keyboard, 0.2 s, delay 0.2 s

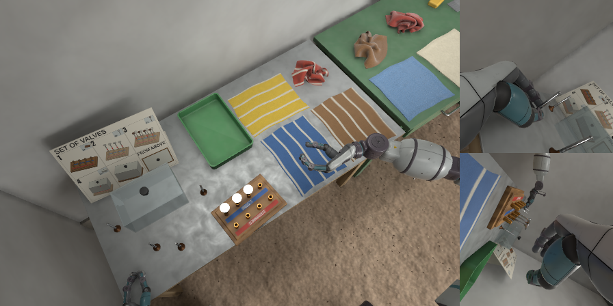R 234 1094 501, -90 1 44, -44 0 -90, 41, tips 21 27 153, 30 88 155, 6 89 154. L -433 1220 53, -18 11 98, 98 0 19, 3, tips 22 -45 153, 30 -68 155, 6 -68 155. Base. Camera 1268, -6 91 42, 100 6 0

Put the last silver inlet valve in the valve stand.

L> d5 r32 w4 k3 e2 j4 x3
